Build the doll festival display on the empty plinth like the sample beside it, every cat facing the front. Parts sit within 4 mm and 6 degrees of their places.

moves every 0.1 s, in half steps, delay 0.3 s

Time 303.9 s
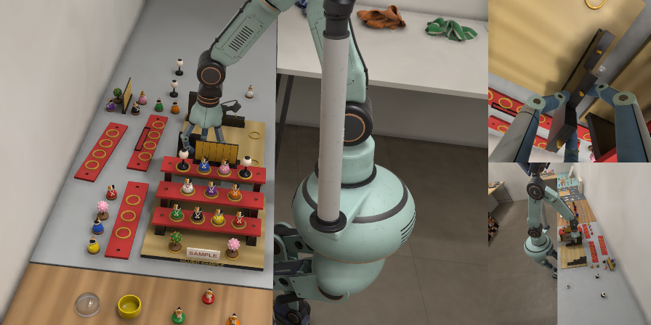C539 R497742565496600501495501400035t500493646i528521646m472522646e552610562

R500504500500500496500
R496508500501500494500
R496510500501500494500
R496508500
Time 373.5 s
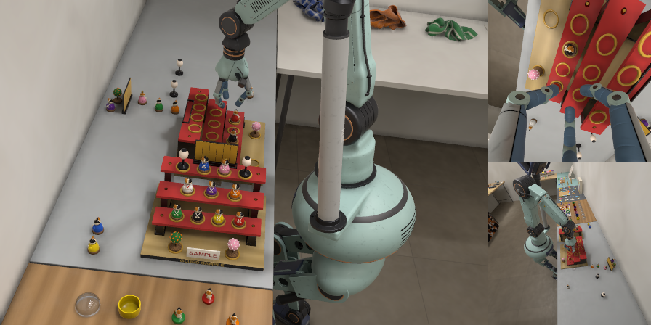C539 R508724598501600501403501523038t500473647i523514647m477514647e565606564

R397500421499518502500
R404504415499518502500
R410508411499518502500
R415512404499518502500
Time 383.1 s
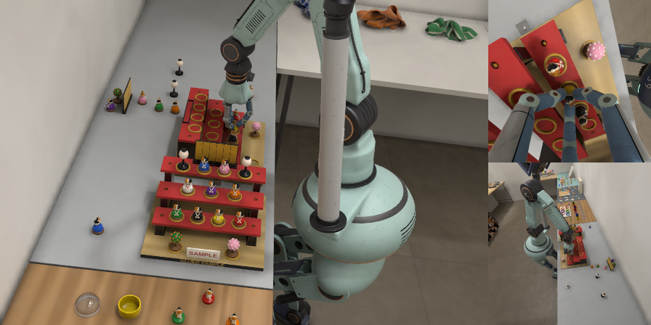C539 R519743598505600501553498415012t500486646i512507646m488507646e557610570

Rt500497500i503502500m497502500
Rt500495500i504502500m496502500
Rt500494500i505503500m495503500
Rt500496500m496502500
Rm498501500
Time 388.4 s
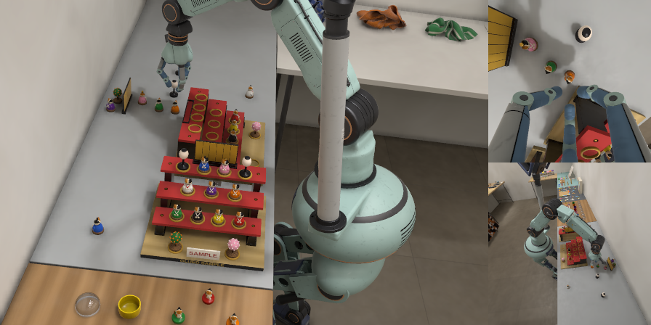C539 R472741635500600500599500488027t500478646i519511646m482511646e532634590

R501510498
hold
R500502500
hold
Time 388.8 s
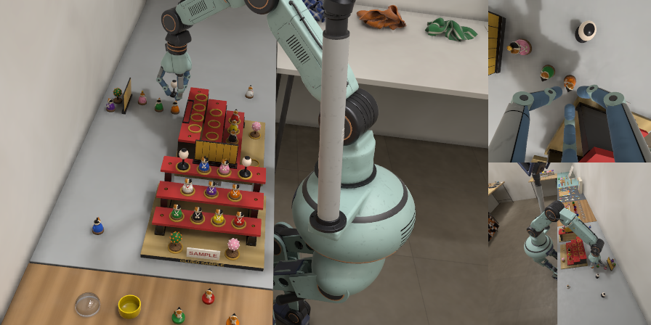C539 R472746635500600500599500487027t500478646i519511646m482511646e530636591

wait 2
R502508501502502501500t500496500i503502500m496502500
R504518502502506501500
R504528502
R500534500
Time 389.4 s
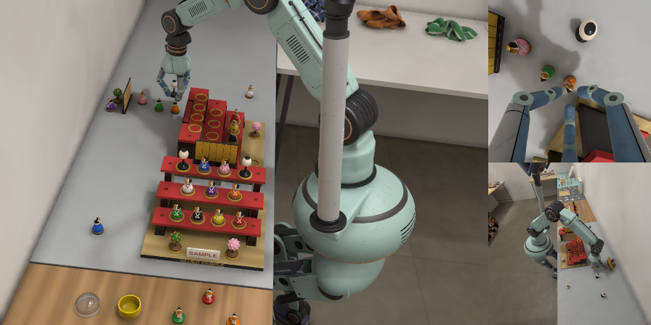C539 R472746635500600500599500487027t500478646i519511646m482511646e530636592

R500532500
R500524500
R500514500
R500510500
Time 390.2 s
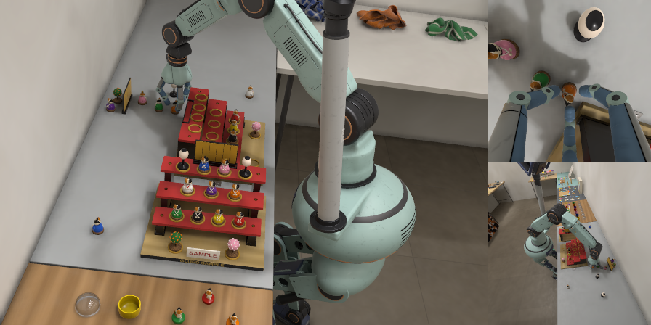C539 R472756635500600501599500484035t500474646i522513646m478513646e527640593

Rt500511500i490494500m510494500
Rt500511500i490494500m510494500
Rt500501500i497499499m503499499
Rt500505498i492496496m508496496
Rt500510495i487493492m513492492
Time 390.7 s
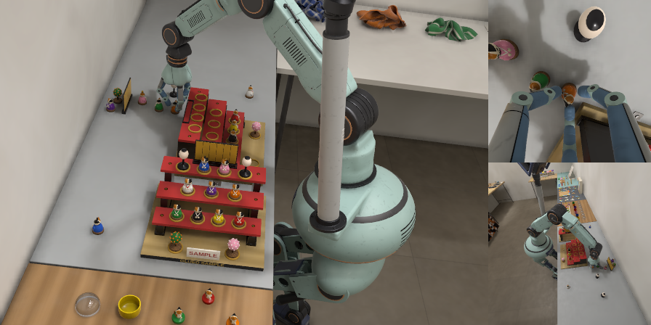C539 R472756635500600501599500484021t500482646i516509647m484509647e527640593

Rt500513494i485491491m516491491
R500490500i486492492
R500476500m514492492
R500456500
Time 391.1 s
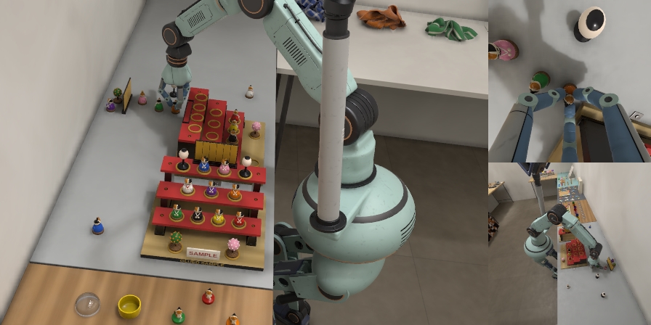C539 R472756635500600501599500484013t500485646i512507645m488507645e527640593

R500436500500498500500
R503414497500490500500
R507400494500480500500
R514400489498460499500
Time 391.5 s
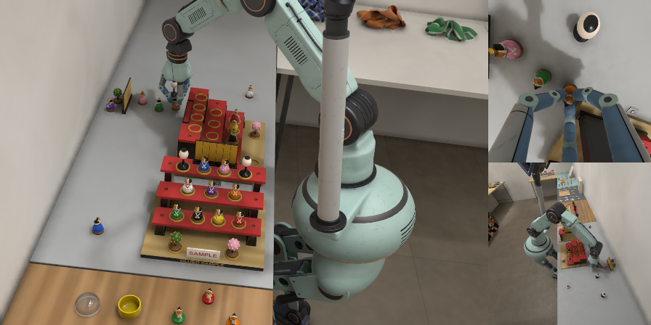C539 R472749635500600501599500484012t500485646i512507645m488507645e530636591

R521408483498440499500
R525432478499428497500
R527454477499424497500
R527476479499426497500
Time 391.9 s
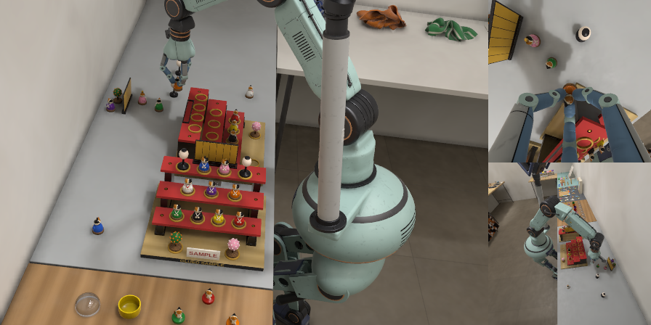C539 R474730634500600501600500501012t500485646i512507645m488507645e536628587

R527490479499424497500
R525498478497424497500
R525500478496426498500
R527502479496426498500
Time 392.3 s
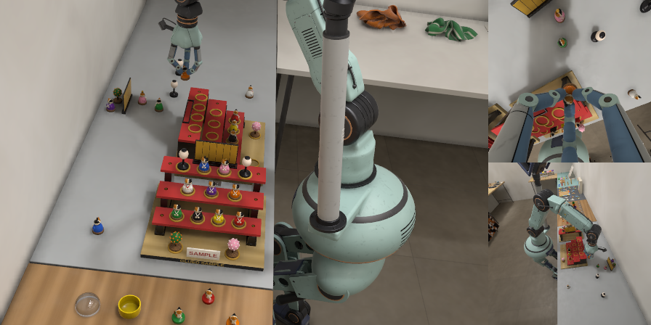C539 R480719628501600501581499559012t500485646i512507645m488507645e544620581

R527500479498424499500
R527500479498424499500
R527500477496426498500
R527500477497424497500
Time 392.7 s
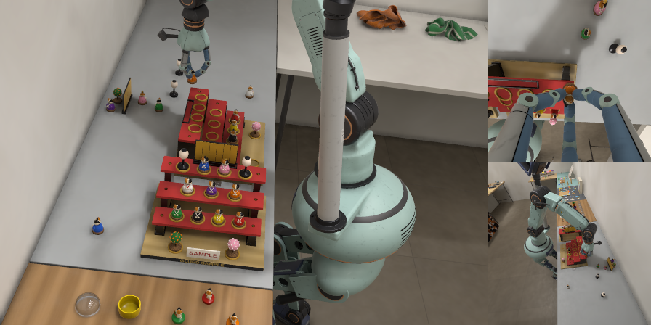C539 R486719623502600500536499593012t500485646i512507645m488507645e548616578

R527500479497424497500
R527500479496424498500
R525500478496426498500
R525500478494426498500
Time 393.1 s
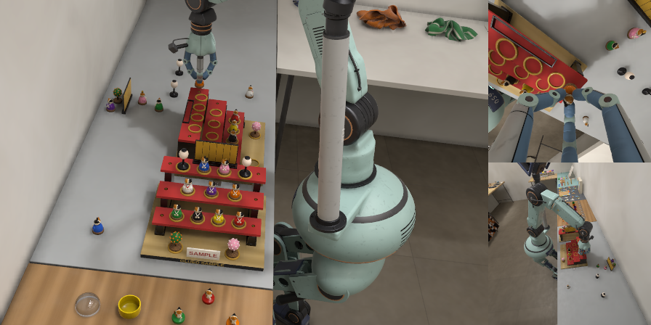C539 R492719619504600501480500598012t500485646i512507645m488507645e552613574

R527500479494424498500
R527500479494424498500
R525500478496426498500
R525506478496432498500
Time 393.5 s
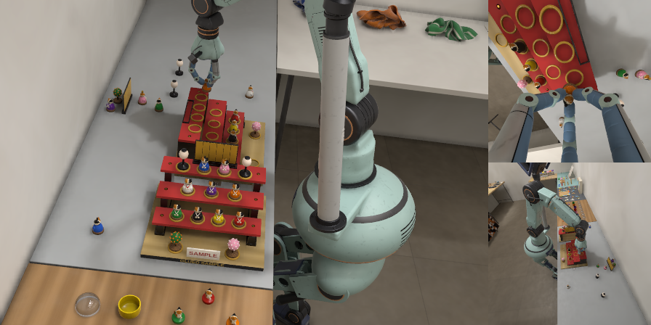C539 R498719614505600500431503572012t500485646i512507645m488507645e556611571

R521514481494440498500
R516532487496454498500
R512544492498468499500
R506542496498482499500
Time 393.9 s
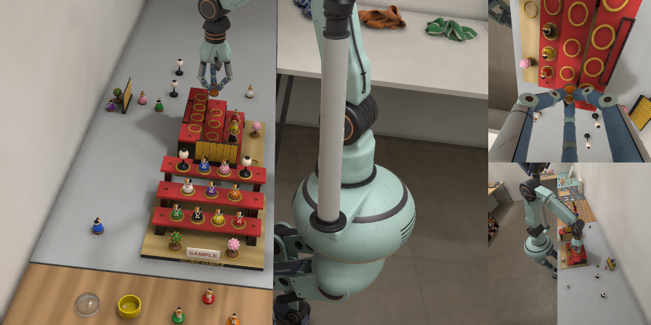C539 R503720609506600501404505527012t500485646i512507645m488507645e559609569

R501530498
R500518500
R500508500500500500500
hold
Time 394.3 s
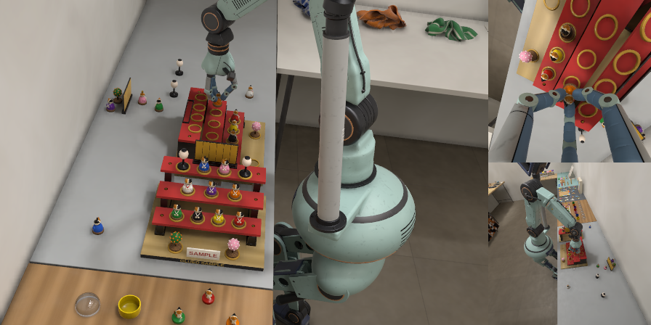C539 R505729608507600500400507506012t500485646i512507645m488507645e556610571

R500500500
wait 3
R500502500500496500500
R499506497500494500500
R499508497500494500500
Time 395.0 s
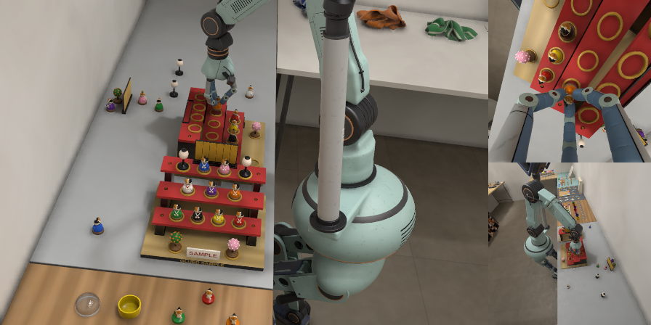C539 R505730607507600500400507506012t500485646i512507645m488507645e555611571

R499508497500494500500
R499506497500494500500
R498506499
R499506502500498500500
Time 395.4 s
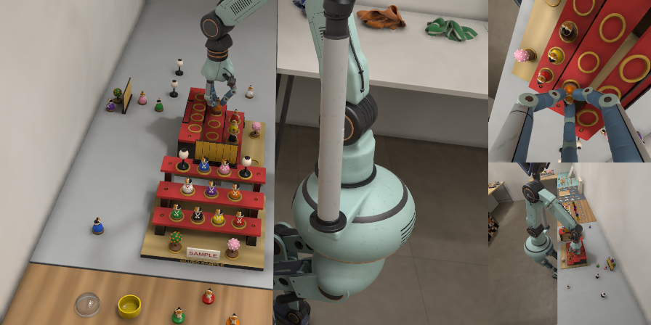C539 R505732607507600500400507501012t500485646i512507645m488507645e555611571

R498508504
R499508502
R500506500
R500504500t500512494i487493493
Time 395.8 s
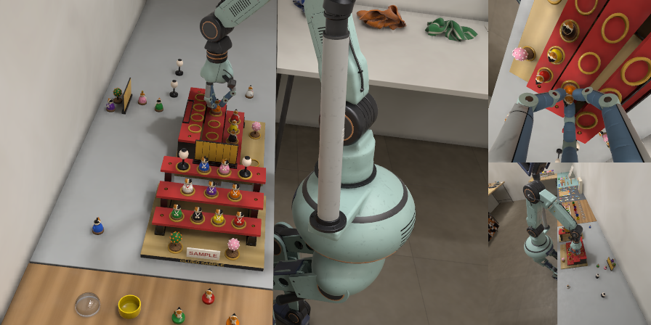C539 R505733607507600501400507499012t500485646i512507645m488507645e554612572

hold
hold
hold
Rt500506498i493496497m507496497
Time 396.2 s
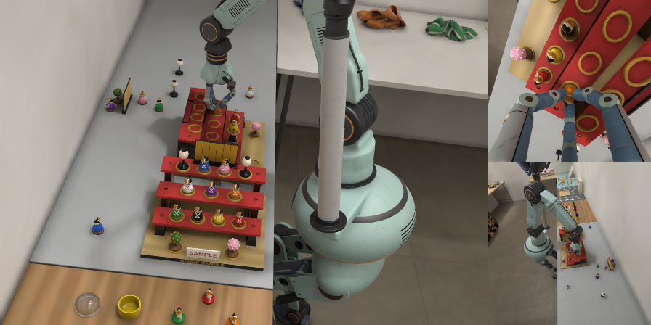C539 R505734607507600501400507499012t500485646i512507645m488507645e553612572

Rt500499500i499500500m500499500
Rt500498500i502501500m498501500
Rt500496500i503502500m497502500
hold
hold
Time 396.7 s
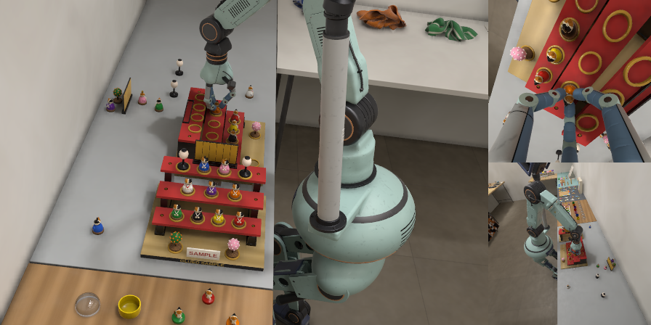C539 R505734607507600501400507499015t500484646i513508646m487507646e553612572

Rt500499500i502501500m498501500
Rt500498500i503501500m498501500
R500494500i503501501m498501501
R500484500i502501501m498501501
R500466500
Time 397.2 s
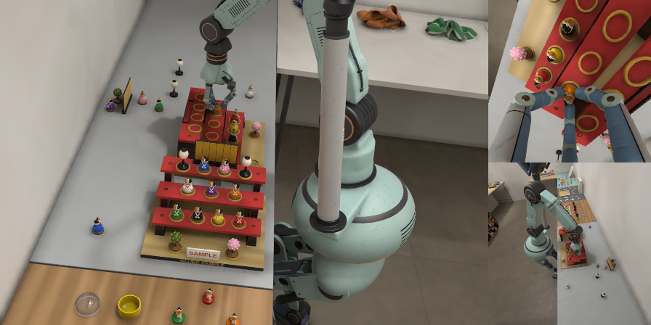C539 R505734607507600501400507499023t500480646i516510646m484510646e553612572

R501448503500502500500
R506446516502516501500
R516460538504538502500
R524478556504556502500
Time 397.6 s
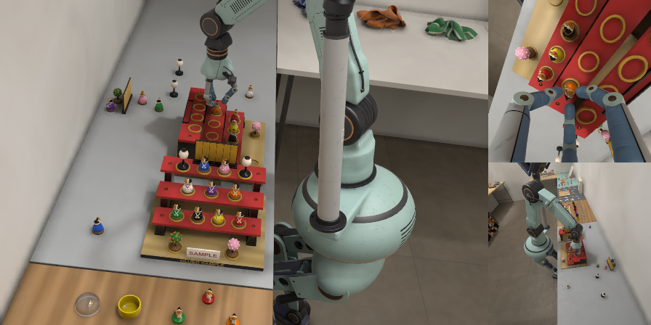C539 R505727608507600501400507500026t500479646i518510646m482510647e557610570

R528496567504568502500
R531510570504572502500
R532520573504572502500
R532524573504572502500
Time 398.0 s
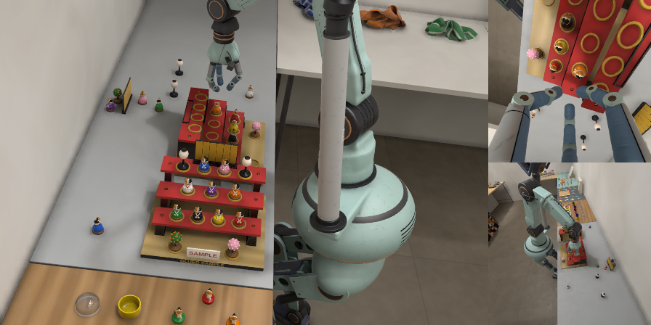C539 R509721618505600501407505537026t500479646i518510646m482510647e560609571

R531526570504572502500
R531526570504574502500
R530524572504572502500
R530524572504572502500
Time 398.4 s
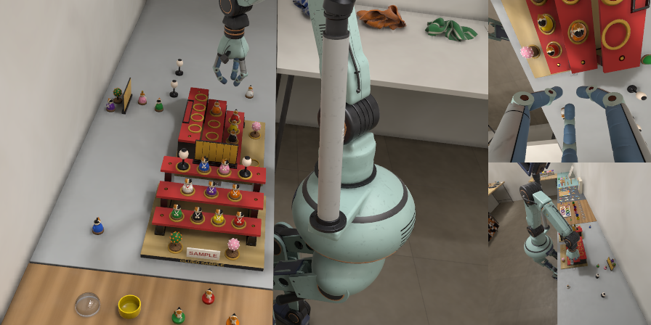C539 R516726634504600500441502580026t500479646i518510646m482510647e557612579

R533524571504574502500
R531524570504572502500
R531526570502572501500
R530524567502568501500
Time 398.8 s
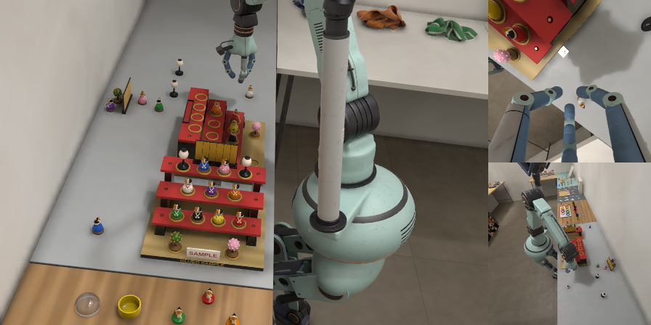C539 R523732650502600500493500600026t500479646i518510646m482510647e556617589

R528522562502562501500
R522526549502552501500
R516534538502540501500
R511534524502526501500
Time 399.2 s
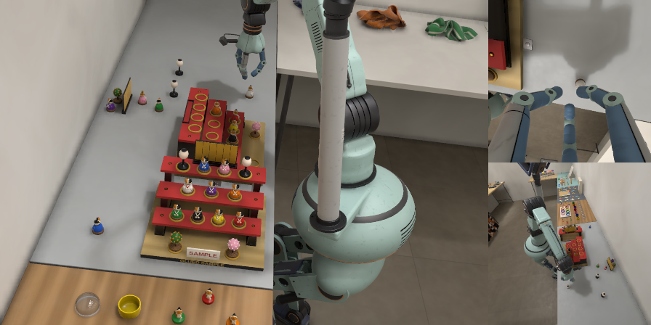C539 R529736663501600500538500593026t500479646i518510646m482510647e556622597

R505530513502512501500
R500522504
R500514500500500500500
R500508500
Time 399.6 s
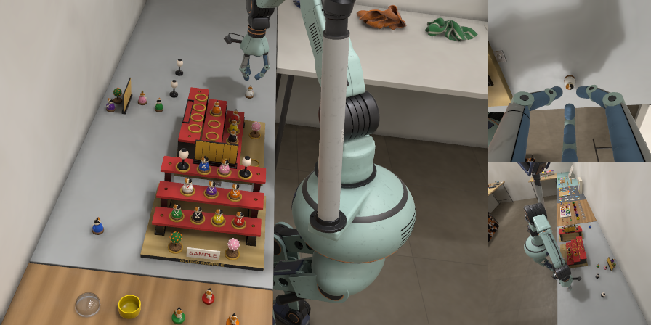C539 R532744670500600500561500579026t500479646i518510646m482510647e556628606

hold
hold
hold
Rt500496500i504502500m496502500
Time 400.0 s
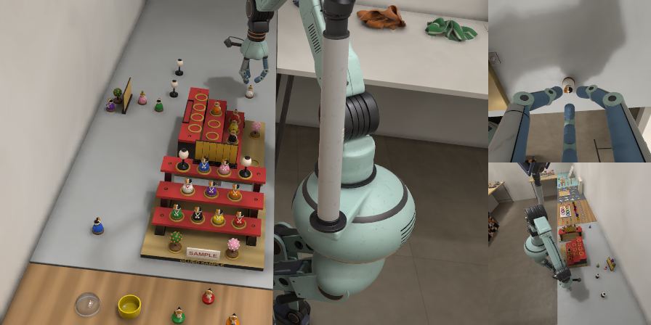C539 R532746671500600500561500579026t500479646i518510646m482510647e555629607

hold
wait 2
R503504499
R506512496
R508524497502498501500
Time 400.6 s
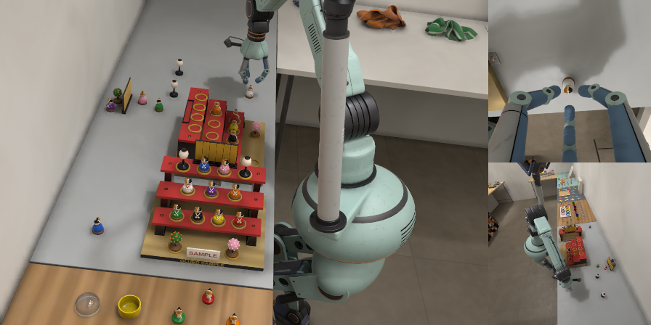C539 R532746671500600500561500579033t500475646i521512646m479512647e555629607

R505534498
R501536498500500500500
R498530499
R500520500
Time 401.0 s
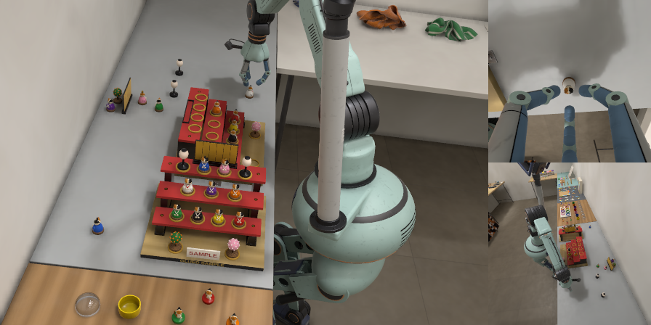C539 R534750670500600501560500580034t500475646i522512647m478512647e555631608

R500512500
R500508500
hold
hold
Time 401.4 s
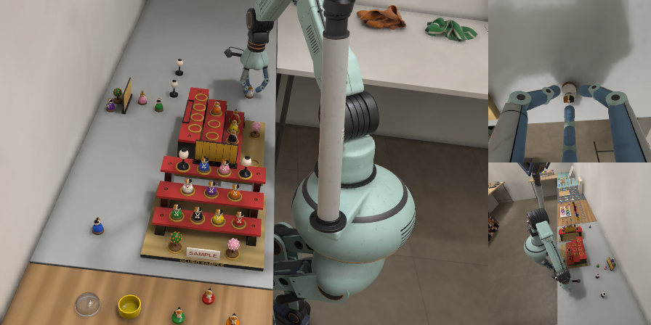C539 R534755670500600500561500580034t500475646i522512647m478512647e554633610

hold
Rt500511500i490494500m511494500
hold
Ri492496500m507496500
Rt500503499i494497497m506497497
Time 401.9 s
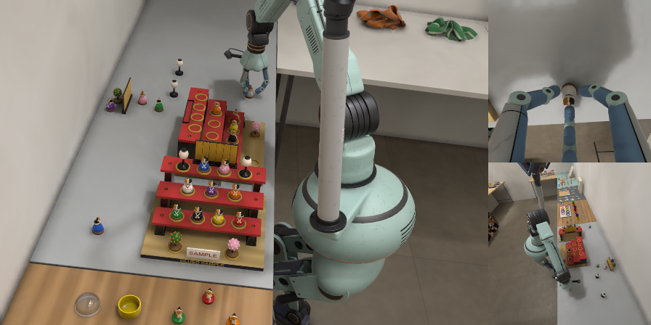C539 R533756670500600500561500580034t500475646i522512647m478512647e554633610

Rt500507496i489494494m511493493
Rt500512494i484491490m517490490
R500494500t500512494m515491491
R499484497
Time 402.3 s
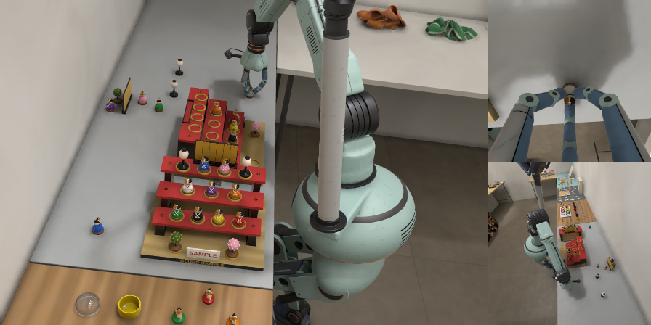C539 R533756670500600500561500580016t500484646i514508647m486508647e554633610

R494470493i486492492
R489456486
R477442473
R465434454
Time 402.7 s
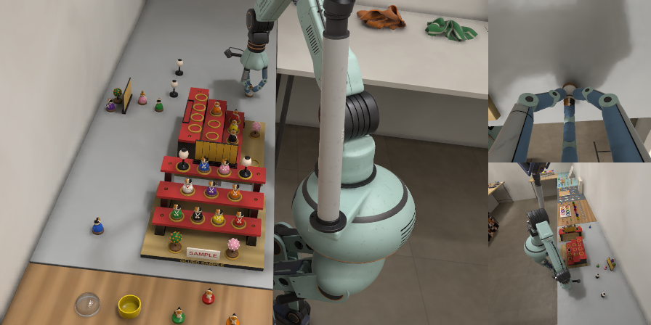C539 R533754670500600500561500580013t500485646i513507646m487507646e554631608

R454434436499500497500
R446436422
R444442413
R447448405499500497500
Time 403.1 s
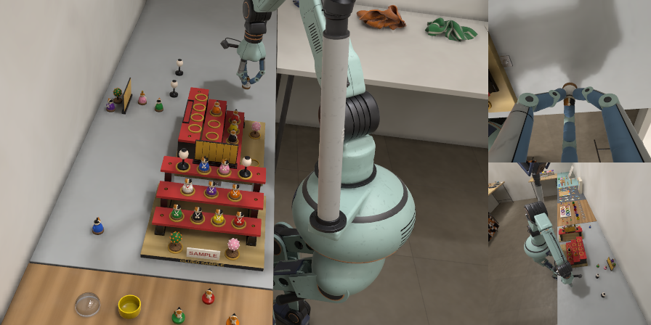C539 R527741662500600501561499580013t500485646i513507646m487507646e554623598

R450452400
R453452397
R458452395498500499500i487491492m514492492
R464454393499500497500
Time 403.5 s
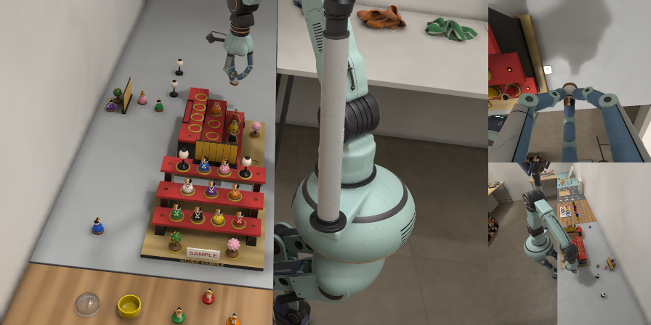C539 R517730645501600501561498580013t500485646i513507646m487507646e555616586

R470462389
R476476385
R481494383499500497500
R484508380
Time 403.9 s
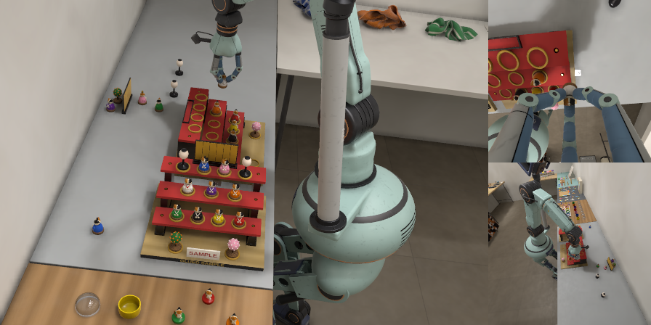C539 R507718619503600502561497580013t500485646i513507646m487507646e561608569

R490518387496500498500
R500528400496500498500
R504538421
R506546446498500499500
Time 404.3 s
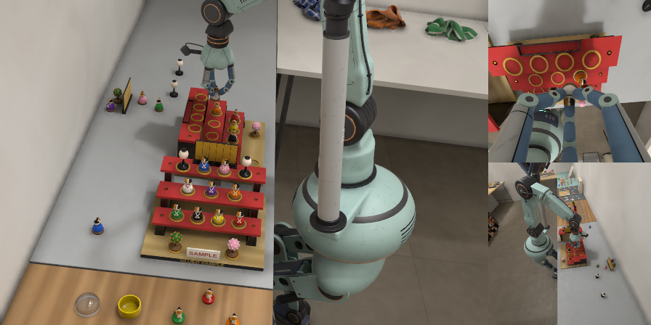C539 R502718593504600502560496580013t500485646i513507646m487507646e565606563

R505544469
R501534487
R500522496
R500510500
